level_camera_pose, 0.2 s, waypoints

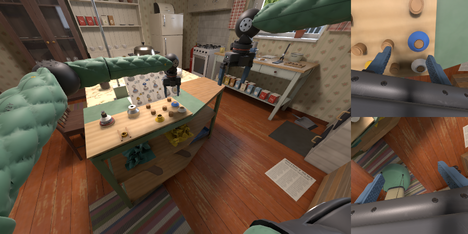R 263 208 534, 0 100 0, 97 0 23, 110. L -24 374 720, 0 100 -1, 97 0 22, 72. Camera 1262, 0 62 79, 100 0 0
R566552384500600500597500523110 L494593430500600499597500522072

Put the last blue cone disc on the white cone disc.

L499600433500600500597500522072
